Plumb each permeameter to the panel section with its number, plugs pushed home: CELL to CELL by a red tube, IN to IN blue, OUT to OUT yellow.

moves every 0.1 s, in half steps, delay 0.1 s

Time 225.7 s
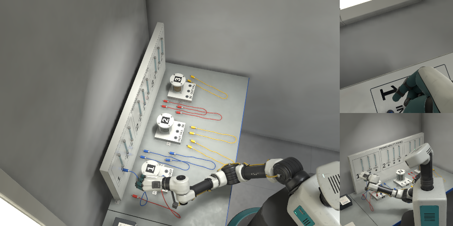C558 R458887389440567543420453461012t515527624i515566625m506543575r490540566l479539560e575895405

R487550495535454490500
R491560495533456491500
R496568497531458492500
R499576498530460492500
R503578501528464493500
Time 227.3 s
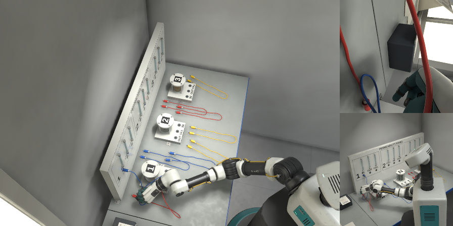C558 R453925387422557527467499406012t515527624i515566625m506543575r490540566l479539560e576894411

R486526507
R481536507500498500500
R483542506500496500500
R487538506
R495532503
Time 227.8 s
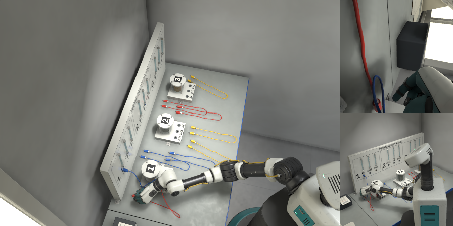C558 R449932389422557526469500405012t515527624i515566625m506543575r490540566l479539560e572893407

R500524500
R504518498
R504510500
Rt501500500
hold
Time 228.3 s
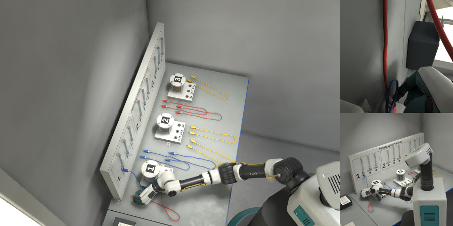C558 R448939389422558525469501405012t514527624i515566625m506543575r490540566l479539560e570892404

hold
hold
Rt500504500i500495500
hold
Rt500504500i501494500
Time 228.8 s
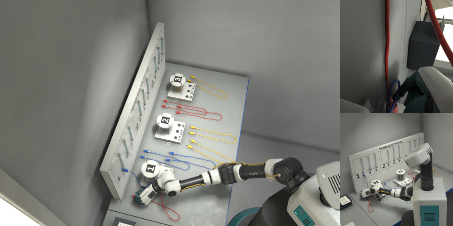C558 R448939389422558525469501405011t515528624i515566626m506543575r490540566l479539560e570892404

Rt501504500i501493499
Rt501504500i501493499
Ri501494500
Rt501505499i501493498m500500499
Rt502517494i503482493m500500497r500500497l500500498
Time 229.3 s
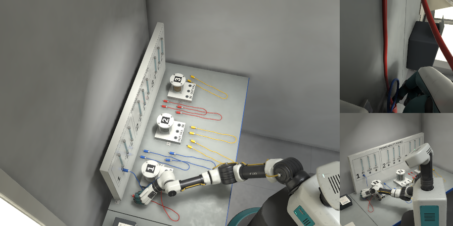C558 R448939389422558525470500405004t515532625i516560626m506543574r490540566l479539560e570892404

Rt503527489i505472487
Rt504529488i506471486m500500497r500500497l501500497
Rm500500497r500500497
Rm500500497r500500497l501501498
Rt504528488m500500497r500500497l501500498
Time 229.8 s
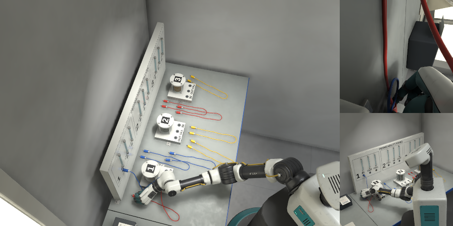C558 R448939389422558525470500405001t515534624i516558626m507544571r490540563l479539557e570892404

Rm500500497r500500497l500500498
hold
Rm500500497r500501497l500500498
hold
Rm500500497l500501498
R503492501
R503486501m500501498r499501499
R504476500
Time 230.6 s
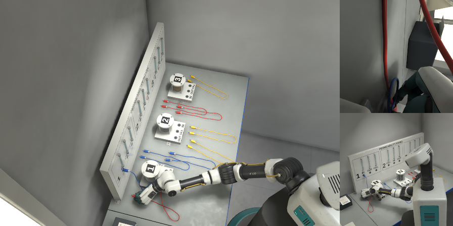C558 R448939389422558525470500405001t514534624i516558626m507544564r490541557l478540552e570892404

R504468498t503525490i505474488m500501499r500501499l500501499
R504468498t502517494i503482493r500501499
R504474498t502513496i503486495l500501499
Rr500502499
hold
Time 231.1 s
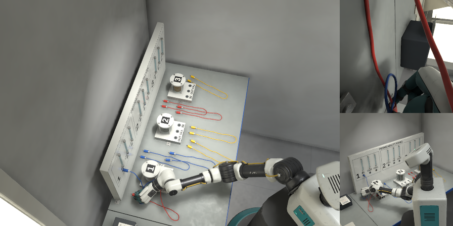C558 R449934389422558525470500405002t514534624i516558626m507545563r490542556l478542551e571892406

Rr500501500
R502494499
hold
R502490499
R504484500
R504466500
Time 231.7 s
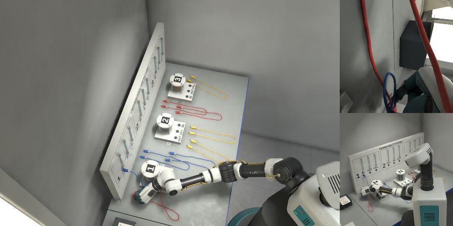C558 R448933389422558525470500405003t515534624i517558626m507545563r490543556l478542551e571892406

R504448500
R502424499
R504404498
R504386500
R504374500
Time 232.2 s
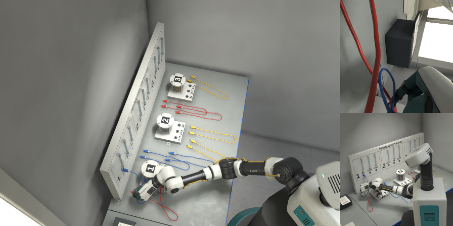C558 R448920389422557525470500405003t515534624i517558626m507545563r490543556l478542551e571890411

R506372499
R513374496
R530392492
R549418487
R557448486
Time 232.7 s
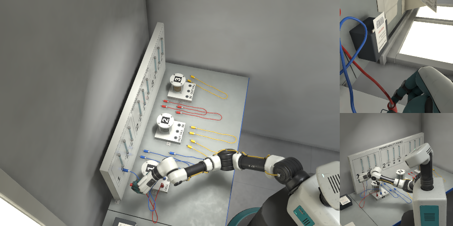C558 R451892389422557525469500405003t515534624i517558626m507545563r490543556l478542551e569882420

R556472487
R538488491t502516495i501482493
R519496493t502514496i501485495
hold
R503498496
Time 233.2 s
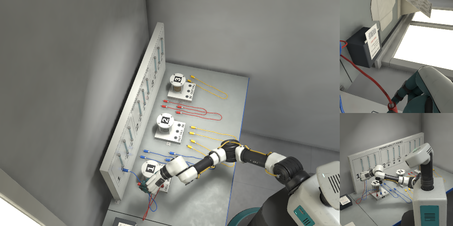C558 R461885386422557525469500405003t514533624i516558626m507545563r490543556l478542551e573879429

hold
hold
hold
B498498500
B493493500
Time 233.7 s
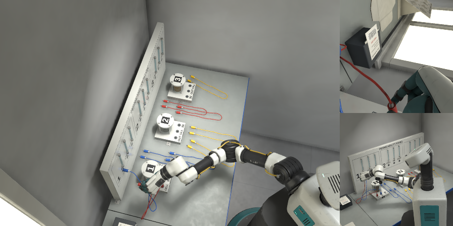C558 R461886386422557525470500405003t514534624i516558626m507545563r490543556l478542551e573879429

B486486500
B480479499
B475474499
B471470499
B469469499
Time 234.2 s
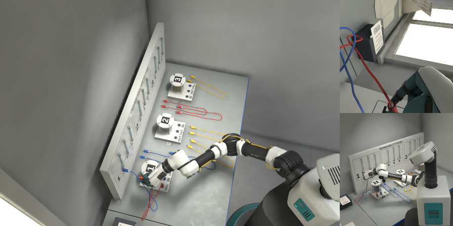C558 R463886397422557525469500405003t514534624i516558626m507545563r490543556l478542551e576879440

R503494496t501514496 B470469499
B472472499
B476475499
B481481499
B487487500
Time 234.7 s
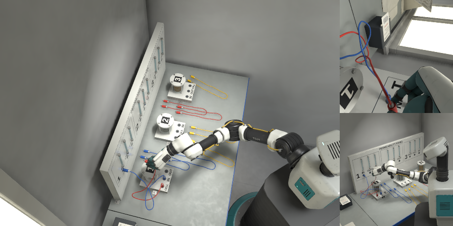C558 R469885418422557525469500405003t514534624i516558626m507545563r490543556l478542551e581879460

B494494500
hold
hold
hold
hold
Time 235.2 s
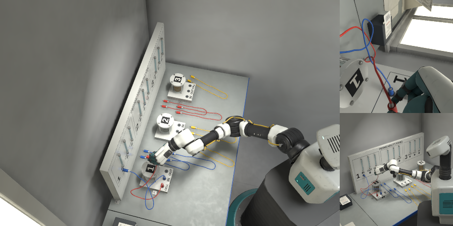C558 R470885422422557526469500405003t514534624i516558626m507545563r490543556l478542551e582879465

hold
hold
hold
hold
hold
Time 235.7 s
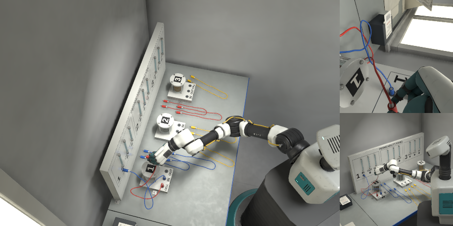C558 R470886423422558526469500405003t514534624i516558626m507545563r490543556l478542551e582879465

hold
R501496502
R497492512505500497500
R492488528514498493500
R481494553525494488500
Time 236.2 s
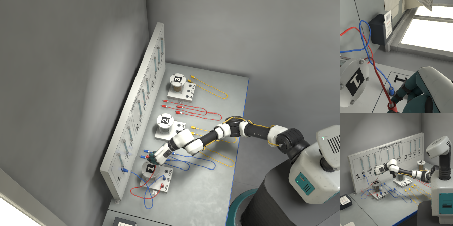C558 R469886423423558526469501405003t514534624i516558626m507545563r490543556l478542551e582879465

R470508572532490483500t500514495i502485494
R466528576529488482500
R463544567523488482500t501515495i503483494
R460542550516490488500t501514496i502485495
R458526533t502515495i503484494
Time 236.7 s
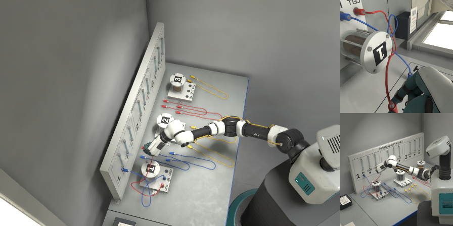C558 R462890439428561533478525406003t513534624i516558626m507545563r490543556l478542551e575874461

R464508517504498498500t502518494i502481492
R477500507502500499500t503521493i504478491
R490494503t502514496i503486495
Ri503486495
R503494501
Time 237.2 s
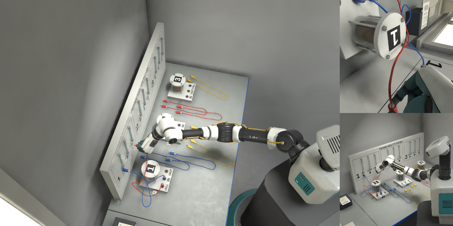C558 R454894444429562533481529406002t513534624i516557626m507545563r490543556l478542551e568873452

hold
hold
hold
R495496498500510500500
R486496498500518500500
R486498498500516500500
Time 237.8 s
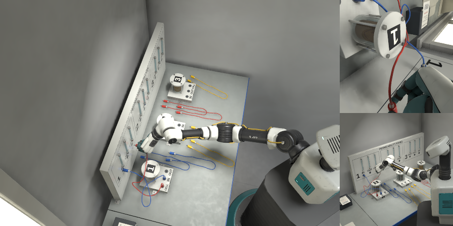C558 R454894444429562535480529407003t513534624i517558626m507545563r490543556l478542551e568873451

R489496501
R495496503
hold
R500496500t503516495i501484494
Rt503514496i501486495
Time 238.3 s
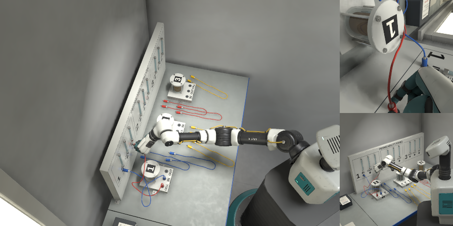C558 R451894444432562540473529408003t513534624i517558626m507545563r490543556l478542551e565873446

R498496501
R496496502t503517494i503483493
Rt502520493i503480492
R497494504t502523491i504478490
R495494504t502525490i505475489
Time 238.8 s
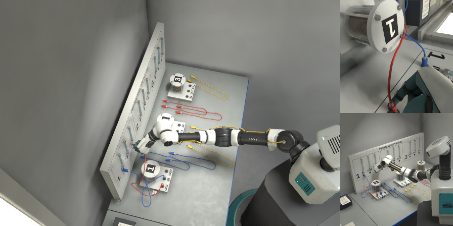C558 R450895444432562539473529408003t515534624i516557626m507545563r490543556l478542551e564872445

Rt502528489i505473487
R494494505t503528488i506471486
R492494506t502528488
R491494504
R492494506
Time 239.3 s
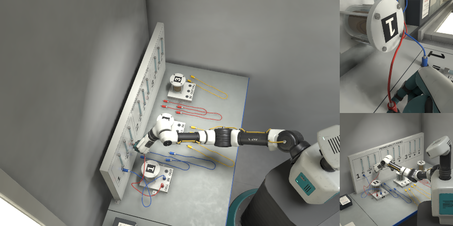C558 R450894444432562539474529408002t515534624i516557626m507545563r490543556l478542551e563871444

R492494506
R490494507
hold
hold
R496496506t500521492i504478490
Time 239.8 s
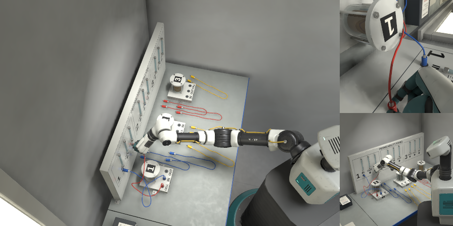C558 R449894444433563539474529408002t515534624i516557626m507545563r490543556l478542551e563871443

R502496504502500504500t500507498i501492498
R507496505503498510500t500499500i500501500
R514498502505494515500t500497500i499503500
R521498501507488523500t500495500i499504499
R527500496508484530500t500489500i499510499m500498503r500498504l501498504
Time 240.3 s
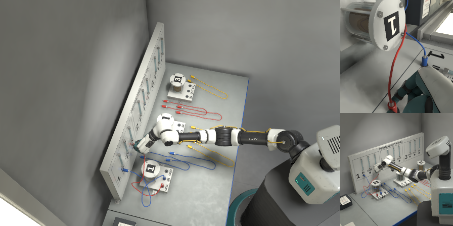C558 R450895445429559539474529408005t515533624i516561626m507545563r490543556l478542551e566873447

R530500497508480536500t500493500i499511499m500499503r500499503l500499503
R527500496508480534500i499508499m500499508r500498507l501498506
R516500497504486522500i500501500m499500508r500499504l500499503
R507498497r500500504l500500503
Ri500497500m500500503r500500502l500500502
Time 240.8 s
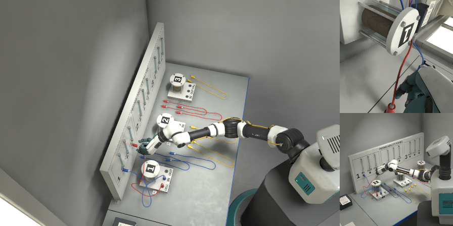C558 R454895444412537531479529407018t515525624i515571625m507543570r490541562l478539556e578877462

Ri500498500m500500502r500500502
Rr500500502
R504496498t500502500i500499500r500499502l501500501
R503498496t501506499i501494499m500500499r500499500l501500500
R502500495t500510500i501490500m500500501r500499501l501500501
Rt500510500i501489500
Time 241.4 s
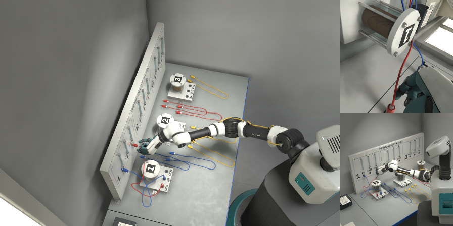C558 R454895444412537530480529406014t515526624i515568625m506543573r490540565l479539559e578877462

Rt500499500i499500500
Rt500505499i500495499m500501498r500500499l500500499
Rt500499500i500499500m500501500r499500500l500499500
Rt500505499i501494499m500500499r500500499l500500499
Rt500506498i501493498m500500497r500500497l500500497
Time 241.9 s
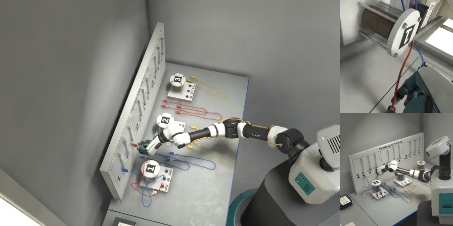C558 R454895443412537530480529406002t515535624i516558625m506544573r490540565l479539559e578878462

Rt500499500i500501500m500500501r500500501l500500501
Rt500501500i500499500m500500501r500501500l500500501
Rt501504499i501495498m500500498r500501498l500501498
R503494501501500502500i501494498r500500497l501500497
R500492504t501505499r500500497l501501497
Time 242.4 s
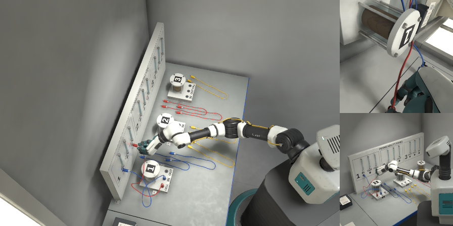C558 R454895443412537530480529406000t515537623i516556624m506544573r490541564l479539558e578878462

R496490506m500500497r500500497l501501498
R494490505t500504499m500500497l500500498
R491494504m500500497r500500497l500500498
R488496503m500500497r500501497l500500498
R487496504m500500497l500501498
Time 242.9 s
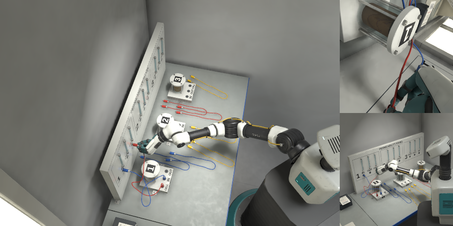C558 R453894444412536530480529406000t516537623i517555624m506544568r490540560l479540554e578877461

R485494505
R481496507t499503499i500497499m500501497r499501498l500501499
R479496508
R479496508i500497500m500500501r500501500
hold
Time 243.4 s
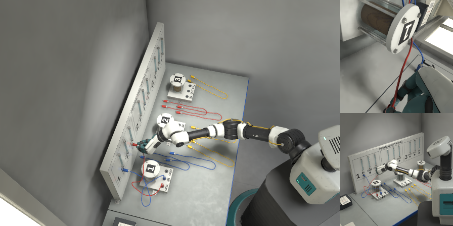C558 R452894444412537530480528406000t517537623i517555623m507545563r490542557l478541552e576877460

hold
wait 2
Rr500500501l500499501
hold
R489496505t498500500i500501500m500500502r500499502l501499502
R494496505t498494501i499507501m500498504r500498504l501498503
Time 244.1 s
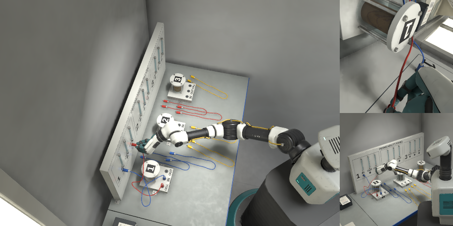C558 R451894444412537530480528406000t517537623i517555624m507544565r490542558l478541553e575877459

R502494504t498489501i499512501m500500504r500497505l501499505
R513492498t498489501i498512501m500498505r500497504l500499505
R535488490i499509501r500499503
R555482480i499503500m500499503
R558480481l500500501
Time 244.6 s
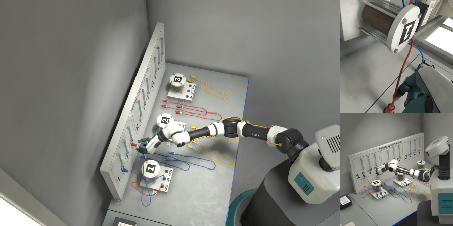C558 R454894444412536531479529407015t515526624i515569626m507542572r491539564l479539559e578877463

R544484485i500499500m500501501r500501501
R525490492i500499500m500501501
R509496496t500501500r500501501
Rm499501501
hold
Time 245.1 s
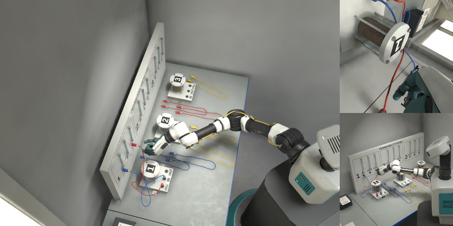C558 R462892442412536531479529407015t515525624i515568625m507543573r491540565l478539559e584874471

hold
R508486498t500502500i500496500
R513474498t501511498i502488497m500500498r499500499l500500499
R521458497t500505499i501494499m501500500r499500500l501500500
R526450494t500499500i500502500m500500501
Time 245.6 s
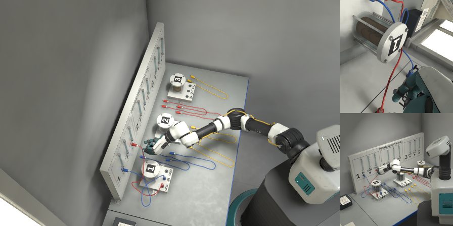C558 R463889442412536531479529407006t516531623i516561624m506543573r490540565l478539559e584873472

R523454493r500500501l500500501
R519464493i499504501
R511480495t500498501
hold
hold
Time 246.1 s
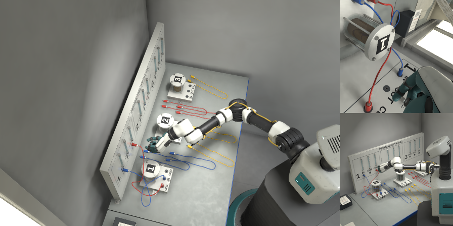C558 R467882441412536531479529407012t515527624i515566625m506543574r490540566l478539560e585862480

hold
B499498500
B494494500
B487487499
B481480499
B476474499
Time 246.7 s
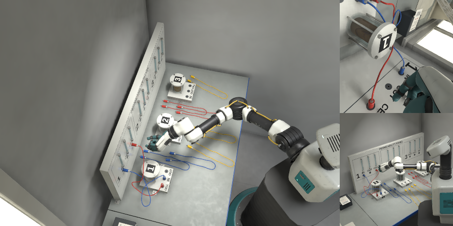C558 R467882444412536531479529407012t515527624i515566625m506543574r490540566l478539560e586862483

B473472499
B472470499
B473471499
B476474499
B479479499
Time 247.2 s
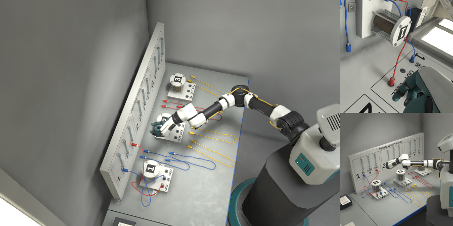C558 R472882466412536531479529407012t515527624i515566625m506543574r490540566l478539560e591862502

B485484499
B492491500
hold
hold
hold
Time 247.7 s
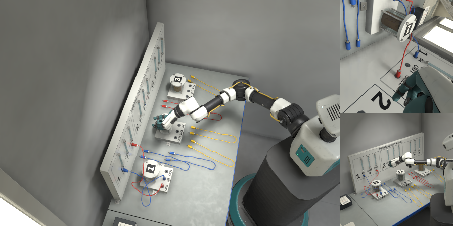C558 R474882473412536531479529407012t515527624i515566625m506543574r490540566l478539560e593862512

hold
hold
hold
hold
hold
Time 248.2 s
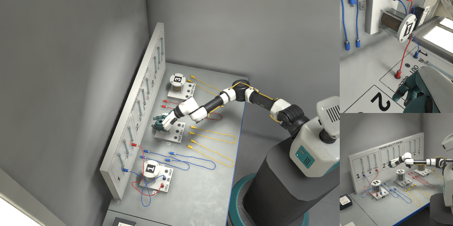C558 R474882473412536531479529407012t515527624i515566625m506543574r490540566l478539560e593862511

hold
R513508494499502498500
R527524487497506495500
R550550478494510492500
R570568471490514489500
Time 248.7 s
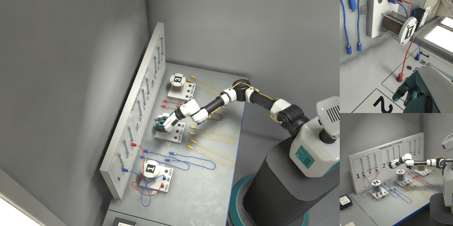C558 R477885472414538533477528407012t515527624i515566625m506543574r490540566l478539560e594863512

R586580467489518490500
R597582467487520491500
R602582468483522493500
R607580473481524493500
R610576476479524497500
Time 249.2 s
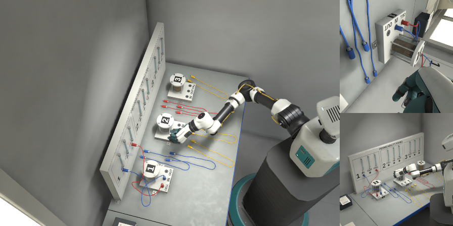C558 R498905465423548541465520409012t515527624i515566625m506543574r490540566l478539560e604868515

R614570478478524500500
R613564481479524501500
R606558485479524503500
R583544489481520502500
R556530493487514502500
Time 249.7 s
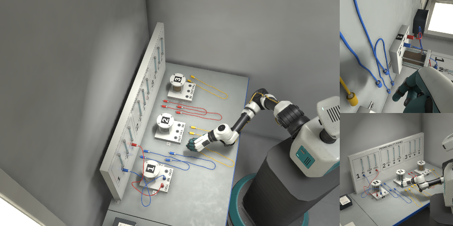C558 R525922461431556546447504415012t515527624i515566625m506543574r490540566l478539560e626884512

R529514495494506501500
hold
hold
hold
hold
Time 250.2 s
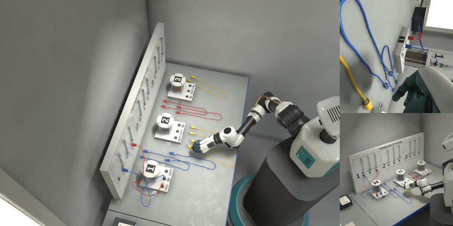C558 R530925461433557546443500418012t515527624i515566625m506543574r490540566l478539560e635889509

hold
hold
R498498496
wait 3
R497506499
R493516503
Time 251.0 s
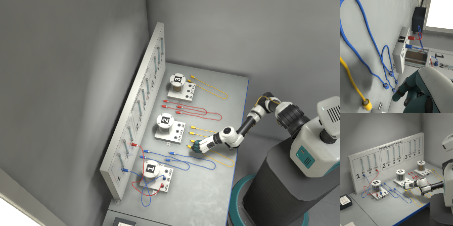C558 R530925460433557546443500418012t515527624i515566625m506543574r490540566l478539560e635889509

R486530509
R481540511
R483544510
R486540507
R493534503
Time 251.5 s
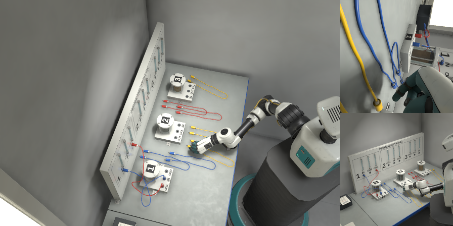C558 R527932463433557547443500418012t515527624i515566625m506543574r490540566l478539560e636892506

R496526500
R501518497
R501512497
hold
hold
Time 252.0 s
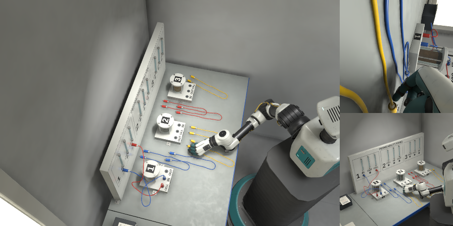C558 R526939463433557546443500418012t515527624i515566625m506543574r490540566l478539560e637896502

R500500500500500500500i500501500
hold
hold
hold
Rt501506500i500496500
hold
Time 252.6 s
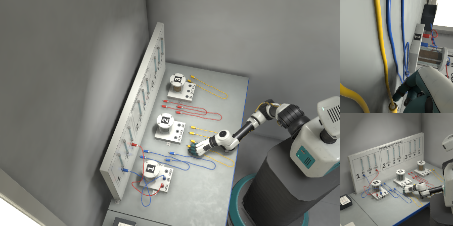C558 R526939463432557546444500417012t514527624i515566625m506543574r490540566l478539560e637896502

hold
Rt501505500i501495500
Rt501505500i501495500
Rt501505500i501494500
Rt500501499i500496499
